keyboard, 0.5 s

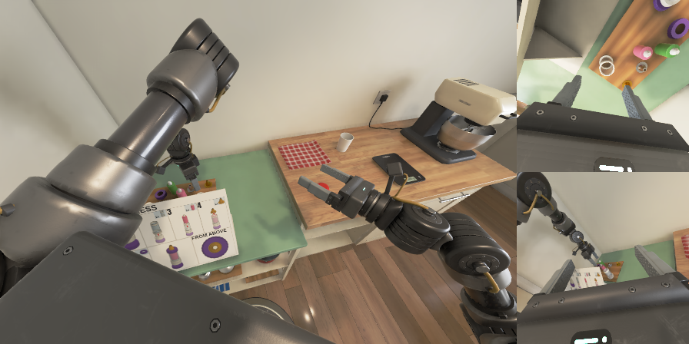R 145 326 287, -71 7 70, 68 33 65, 110. L -264 538 440, 0 100 -1, -60 1 80, 75. Camera 1613, 0 74 67, 100 0 0

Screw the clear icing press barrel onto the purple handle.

L> a3 f81 w8 e12
